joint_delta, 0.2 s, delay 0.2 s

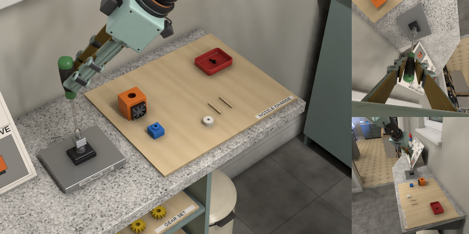R joints 52 38 93 41 13 -51, 710 -780 269, 50 -41 -76, 62 79 -1, 31. Torso joints 146. Base. Camera 1123 78 1053, -44 -56 -70, -78 62 -1

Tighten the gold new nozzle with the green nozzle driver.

R492499501411486615491 B500500500
